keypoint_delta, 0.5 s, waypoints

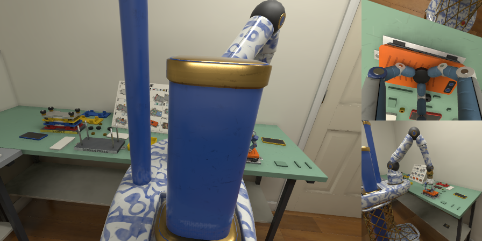R 313 464 742, 0 100 0, -94 0 33, 28, tips 0 -22 132, 19 10 132, -19 10 132. Base. Camera 504, 2 40 92, 100 -5 0

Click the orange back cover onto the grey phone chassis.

R500505500486500505514500495t500506496i491495494m509495494 B500500500
